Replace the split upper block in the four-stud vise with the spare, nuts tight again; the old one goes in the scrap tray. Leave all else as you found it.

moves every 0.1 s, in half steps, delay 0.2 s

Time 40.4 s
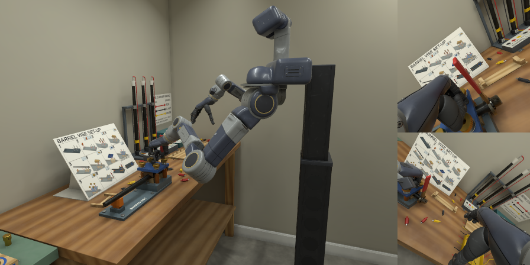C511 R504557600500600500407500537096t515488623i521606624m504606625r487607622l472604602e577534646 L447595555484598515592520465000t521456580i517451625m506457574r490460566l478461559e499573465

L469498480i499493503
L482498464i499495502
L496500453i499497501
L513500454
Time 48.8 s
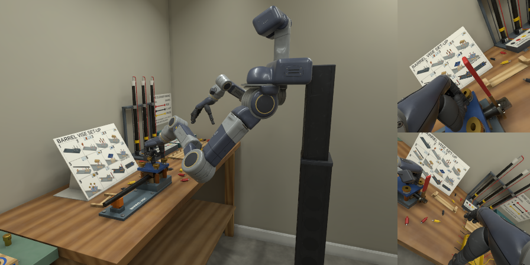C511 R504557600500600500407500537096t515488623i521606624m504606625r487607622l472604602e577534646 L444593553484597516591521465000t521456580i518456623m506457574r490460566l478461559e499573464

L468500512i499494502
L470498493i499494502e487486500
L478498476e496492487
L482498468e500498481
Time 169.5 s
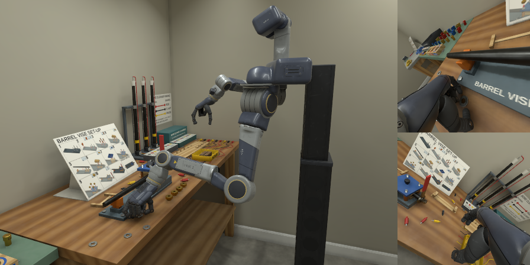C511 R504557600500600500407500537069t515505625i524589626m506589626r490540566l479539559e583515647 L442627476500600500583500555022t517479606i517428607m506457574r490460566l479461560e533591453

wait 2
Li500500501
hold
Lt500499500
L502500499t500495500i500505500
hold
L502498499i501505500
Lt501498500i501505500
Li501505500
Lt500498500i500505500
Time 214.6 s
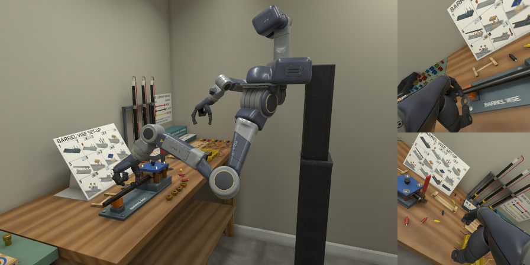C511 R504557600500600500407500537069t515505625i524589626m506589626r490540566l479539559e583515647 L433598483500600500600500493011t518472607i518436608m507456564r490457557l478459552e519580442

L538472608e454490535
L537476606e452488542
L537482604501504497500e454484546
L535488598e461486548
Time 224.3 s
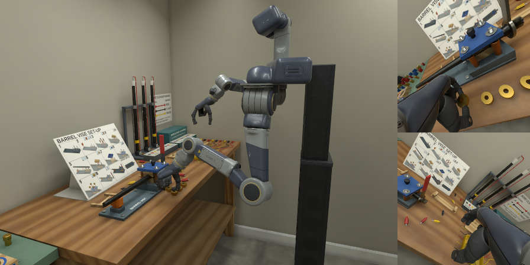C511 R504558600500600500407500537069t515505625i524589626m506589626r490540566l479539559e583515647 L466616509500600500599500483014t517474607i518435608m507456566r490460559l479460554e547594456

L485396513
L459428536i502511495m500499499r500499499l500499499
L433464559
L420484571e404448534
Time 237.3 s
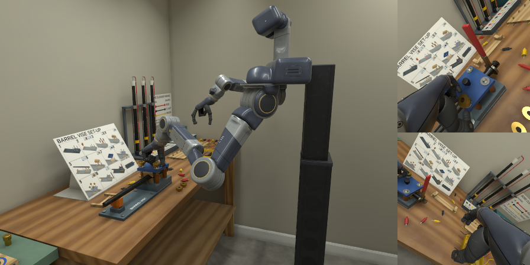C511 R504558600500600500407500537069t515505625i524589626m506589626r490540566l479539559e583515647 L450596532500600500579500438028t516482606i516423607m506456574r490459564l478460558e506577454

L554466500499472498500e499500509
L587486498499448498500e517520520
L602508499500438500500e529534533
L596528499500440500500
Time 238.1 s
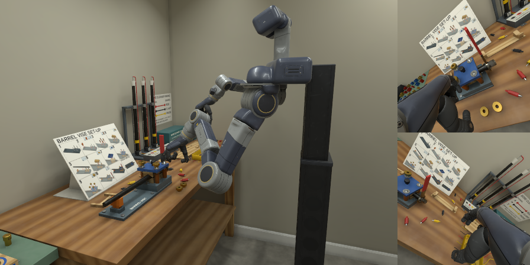C511 R504557600500600500407500537069t515505625i524589626m506589626r490540566l479539559e583514647 L474596532500600500598500482028t516482606i516423607m506456574r490460566l479460559e515584460

L502564499e544516494
L504550499e534510496
L504536499
L501524497
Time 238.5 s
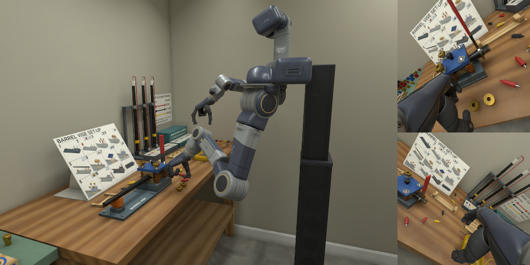C511 R504557600500600500407500537069t515505625i524589626m506589626r490540566l479539559e583514647 L475613531500600500598500483028t516482606i516423607m506456574r490460566l479460559e527590458

L501512497
hold
hold
L502518499
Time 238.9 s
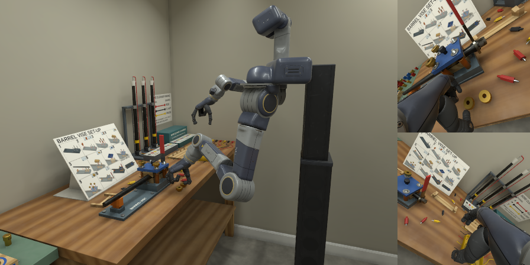C511 R504558600500600500407500537069t515505625i524589626m506589626r490540566l479539559e583514647 L475619531500600500598500483028t516482606i516423607m506456574r490460566l479460559e531591457

L502534499
L502532499
L501522497
L501512497
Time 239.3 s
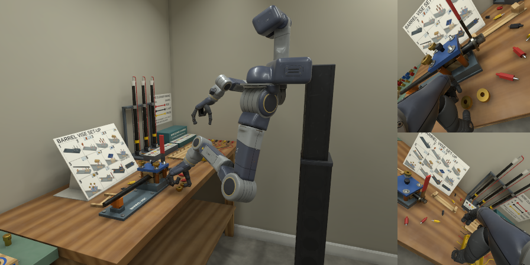C511 R504558600500600500407500537069t515505625i524589626m506589626r490540566l479539559e583514647 L475622531500600500598500483028t516482606i516423607m506456574r490460566l479460559e533591457

hold
hold
hold
Lt501495500i501505500
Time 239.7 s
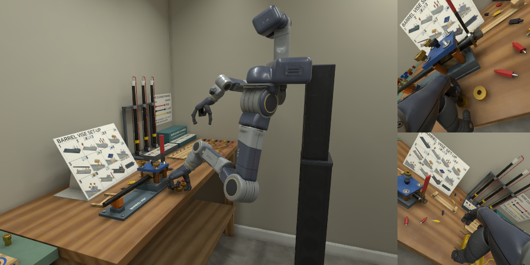C511 R504558600500600500407500537069t515505625i524589626m506589626r490540566l479539559e583514647 L475626531500600500598500483028t516482606i516423607m506456574r490460566l479460559e535592457

hold
Li501505500
Li500505500
Lt500499500i500505500
Lt500501500i501505500
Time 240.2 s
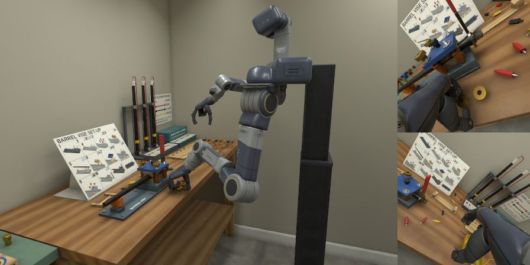C511 R504558600500600500407500537069t515505625i524589626m506589626r490540566l479539559e583514647 L475626531500600500598500483020t517478606i517429607m506456574r490460566l479460559e535592457

Lt499504500i500505500
Li500505500
Lt500496499i500502499
Lt501489498i501505497m500500497r500500497l500500498
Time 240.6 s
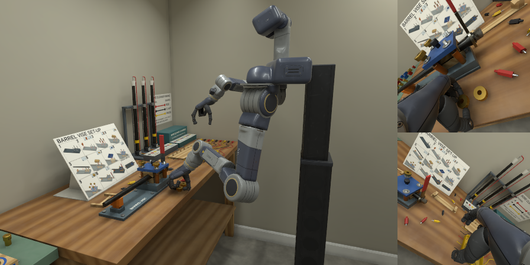C511 R504558600500600500407500537069t515505625i524589626m506589626r490540566l479539559e583514647 L475626531500600500598500483019t517479606i517435608m506456574r490460566l479460559e535592457

Lt501486497i501508496
Lt501490497i502509496m500500497r500500497l501500497
L501494497t501489497i502511496m500500497r500500497
L501488497i502511495m500500497l501499498
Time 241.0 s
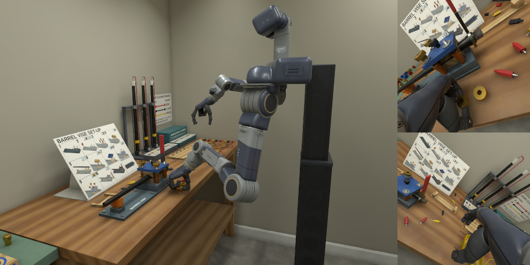C511 R504558600500600500407500537069t515505625i524589626m506589626r490540566l479539559e583514647 L475626531500600500598500483015t517475606i518436607m507456571r490460563l479460557e535592457

L501466497m500500497r500500497l500500498
L502432499m500500497l500500498e461490504
L500402500i502511495m500500497r500499497l500500498e435482508
L500384500e418474513
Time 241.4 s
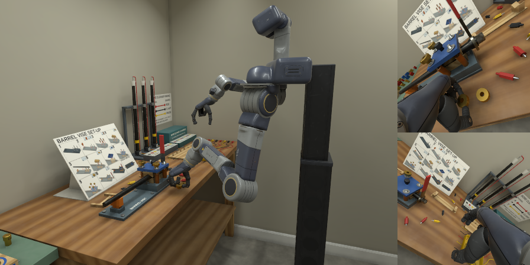C511 R504558600500600500407500537069t515505625i524589626m506589626r490540566l479539559e583514647 L475621531500600500598500483014t517474607i518435608m507456568r490460560l479460554e534592457

L491382505m500500497r500499498l500499498e403462524
L474392517500498500500e394448535
L446420536500494500500e399442546
L418460553500492500500m500499499r500499499l500499499e418444553
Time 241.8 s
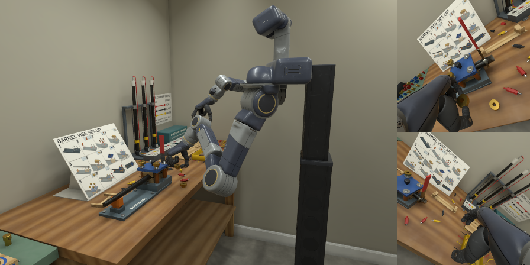C511 R504558600500600500407500537069t515505625i524589626m506589626r490540566l479539559e583515647 L473596532500600500598500483014t517474607i518435608m507456564r490459558l478459552e517586460

L403488564500492500500e436448556
L399496565502492499500e446450557
L405498559503492501500r500499499e456452554
L419504549501492502500
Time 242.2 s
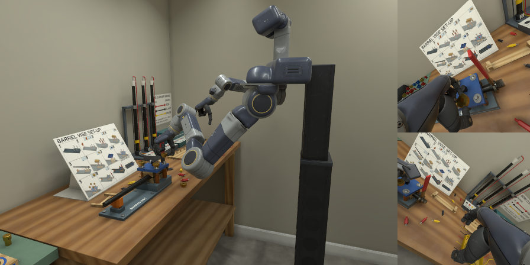C511 R503558600500600500407500537069t515505625i524589626m506589626r490540566l479539559e583514647 L455589545501600499599499488014t517474607i518435608m507455563r490458557l478458551e498574472

L443514533
L471528513
L490532501
L499524496
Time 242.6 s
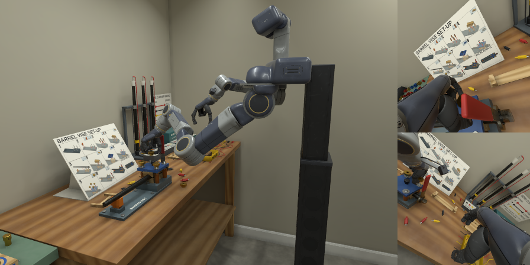C511 R504558600500600500407500537069t515505625i524589626m506589626r490540566l479539559e583514647 L440591556501600499600499493014t517474607i518435608m507455563r490458556l478458551e491565483

L501514496
L501510496501498502500
L501508497
L501508497
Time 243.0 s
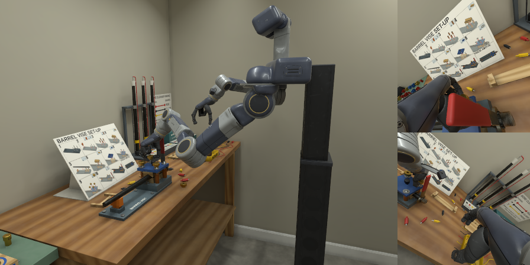C511 R504557600500600500407500537069t515505625i524589626m506589626r490540566l479539559e583514647 L439595556500600500600500493014t517474607i518435608m507455563r490458556l478458551e493567483

L501506497500514500500
L501502497500536500500
L502500499500550500500
L502500499502554499500e499500463
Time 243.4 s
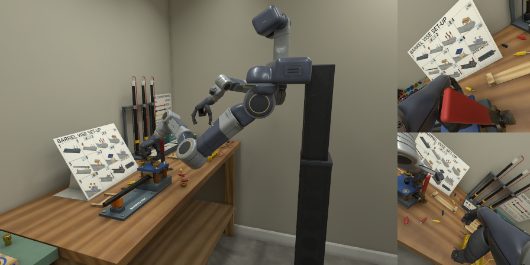C511 R504558600500600500407500537069t515505625i524589626m506589626r490540566l479539559e583514647 L439597555500600499599500486014t517474607i517435608m507455563r490458556l478458551e493568482

L502502499502554499500
L502500499500554500500
L502500499500542500500
L502500499500520500500
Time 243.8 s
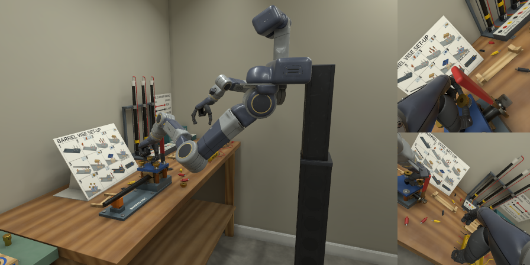C511 R504557600500600500407500537069t515505625i524589626m506589626r490540566l479539559e583514647 L439597556500600500585500448014t517474607i517435608m507455563r490458556l478458551e493568474

hold
hold
Lt500493497i502509497
Lt500498499i501503499
Lt500501500i500499500
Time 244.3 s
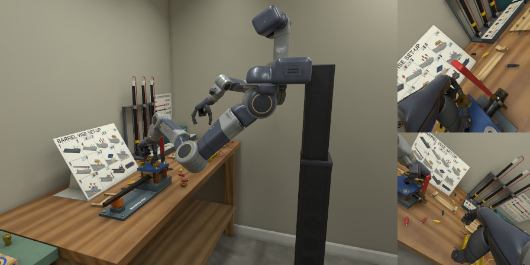C511 R504558600500600500407500537069t515505625i524589626m506589626r490540566l479539559e583514647 L439597556500600500577500436014t517474607i517435608m507455563r490458556l478458551e493568472

Lt500502500i500498500
Lt499504500i499498500
Lt499505500i499497500
L501498497t498509500i498491499m500501505r500500503l500502504
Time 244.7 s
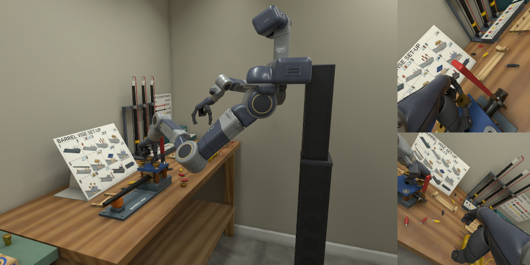C511 R504557600500600500407500537069t515505625i524589626m506589626r490540566l479539559e583514647 L439597556500600500577500436016t517475607i518433608m507455563r490458556l478458551e493568472

Lt500505500m500501506r500501503l500501503
Li499495500m500500506r500502507l501502506
Li500499500m500500506r500500504l501500503
Lm500500505r500501503l500500503
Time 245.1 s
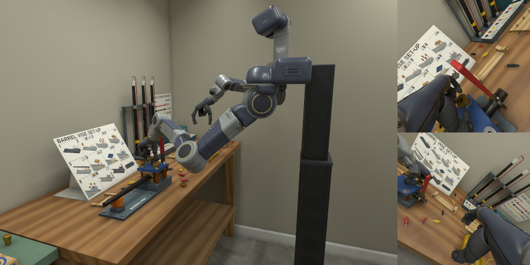C511 R504558600500600500407500537069t515505625i524589626m506589626r490540566l479539559e583514647 L439597556500600500577500436028t516483607i516424607m507456568r490458559l478460554e493568472

Lr500500502l500500502
L499494498m500500502
L501490497r500500502
L504484499r500500502l500500501
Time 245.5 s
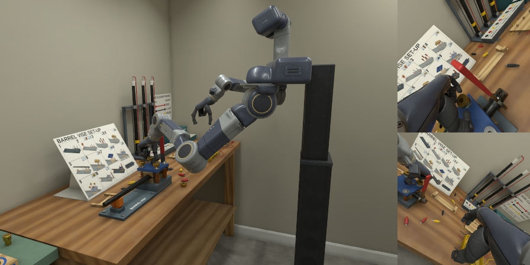C511 R504558600500600500407500537069t515505625i524589626m506589626r490540566l479539559e583514647 L439597556500600500577500436028t516483607i516424608m507456573r490459563l478460558e493568472

L510468497
L523456493500498500500
L559466480500482500500l501501501e508508487
L593484469500464500500e524530484
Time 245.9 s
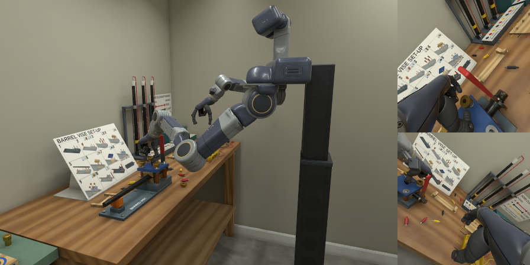C511 R504558600500600500407500537069t515505625i524589626m506589626r490540566l479539559e583514647 L440592556500600500577500436028t516483607i516424608m507456574r490459565l478460559e492567472

L611496465500456500500e536542493
L614502464500456500500e539540503
L613510465499456498500e540538508
L605522467499458498500e542538512
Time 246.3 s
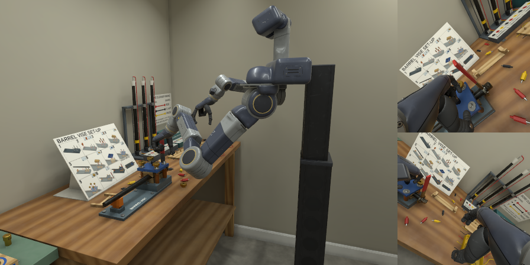C511 R504557600500600500407500537069t515505625i524589626m506589626r490540566l479539559e583515647 L460588549500600500591501458028t516483607i516424608m507456574r490459566l479461560e497572469

L574554477497472499500e552542498
L539586486497488499500e561542481
L517594493e559534475
L505584496e548526481
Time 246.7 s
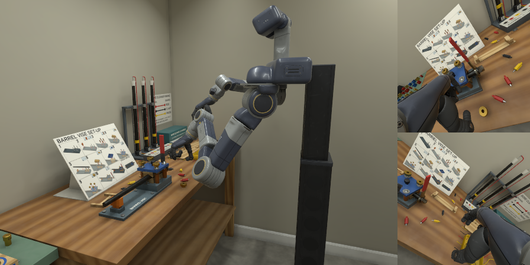C511 R504557600500600500407500537069t515505625i524589626m506589626r490540566l479539559e583514647 L477594543500600501598500481028t516483607i516424608m507456574r490459566l479461560e508581469

L503568497e538518486
L504554499
L502538499
L501526497
